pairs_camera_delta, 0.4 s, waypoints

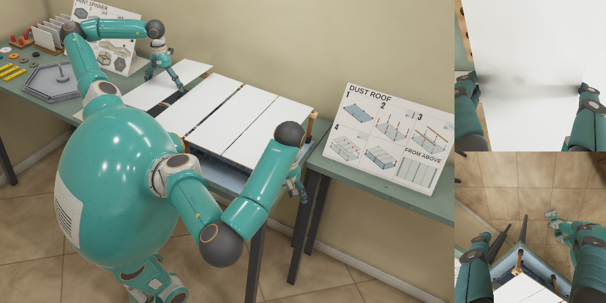R 137 142 1167, -3 76 65, -96 16 -24, 126, tips 0 -75 146, 12 74 147, -12 74 147. L -250 -265 1746, 6 78 63, 85 29 -44, 126, tips 0 83 140, 12 -83 140, -12 -83 140. Base. Camera 2000, 3 -76 -65

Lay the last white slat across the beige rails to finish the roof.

R: position x=+0 y=-1 z=+0 rotation rx=+0.0 ry=+0.1 rz=+0.1 index index_x=+0 index_y=+0 index_z=+0 middle middle_x=+0 middle_y=-1 middle_z=+0 | L: position x=-2 y=+16 z=+16 rotation rx=+2.2 ry=+0.8 rz=-1.5 grip=-1 thumb thumb_x=+0 thumb_y=-18 thumb_z=+7 index index_x=+0 index_y=+14 index_z=+6 middle middle_x=+0 middle_y=+12 middle_z=+5 | base forward=+0 left=+0 turn_left=+0.0
